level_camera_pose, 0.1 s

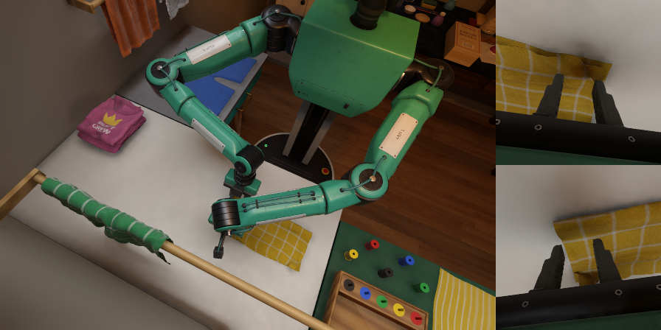R 40 841 332, -9 97 -22, 91 -1 -41, 36. L 15 841 235, 7 99 14, -91 1 41, 36. Base. Camera 1664, 8 87 49, 100 -9 0
R510710333491597478591499459036 L504710309507599514409501541036 B500500500

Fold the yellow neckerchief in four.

R511711333491597478591500459036 L501711311506599514409500542036
